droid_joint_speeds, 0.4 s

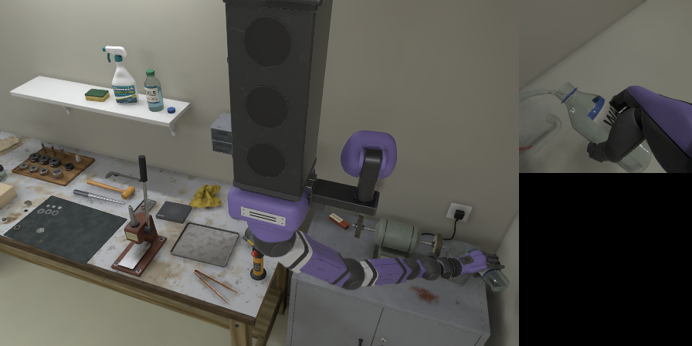R joints -38 38 43 13 8 -6, 667 454 199, 75 27 -60, 50 36 79, 56, tips 17 10 123, 21 82 123, 4 80 123, -13 81 119, -28 92 103. Torso joints 604. Base. Camera 205 -691 1347, -26 74 -61, 94 34 0

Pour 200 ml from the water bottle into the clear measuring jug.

[-0.01, 0.00, 0.04, 0.01, -0.04, -0.07, 0.56, 0.000, 0.000, 0.000, 0.000, 0.000, 0.000, 0.000, 0.000, 0.000, 0.000, 0.000, 0.000, 0.000, 0.000, 0.000, 0.000, 0.000, 0.000, 0.000]
